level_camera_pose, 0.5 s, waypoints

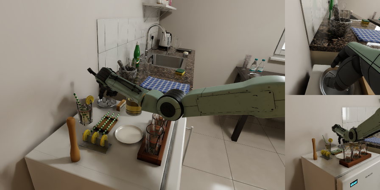R -187 474 895, -40 87 28, 56 -1 83, 20, tips 19 28 149, 20 83 150, 8 52 90, -13 49 79. Camera 527, 4 45 89, 100 -9 0
R453618474460587528556499583020t500500500i500500500m500500500r500500500

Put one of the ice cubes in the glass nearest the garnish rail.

R453625473460587530559500581021t500501500
